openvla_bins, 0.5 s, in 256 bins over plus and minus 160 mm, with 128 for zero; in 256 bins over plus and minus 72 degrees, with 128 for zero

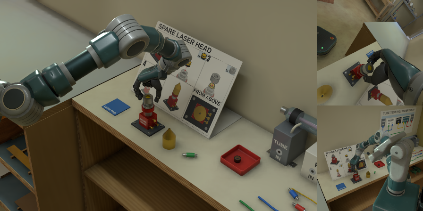R -36 -30 1877, 0 80 61, -93 -22 29, 44, tips 15 17 124, 24 76 125, 6 76 125, -10 40 66, -21 39 60. Base. Camera 1222, 1 -80 -59

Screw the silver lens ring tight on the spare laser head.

128 128 128 128 75 89 88 128 134 128 128 122 128 128 121 128 128 128 128 128 128 128 128 128 128
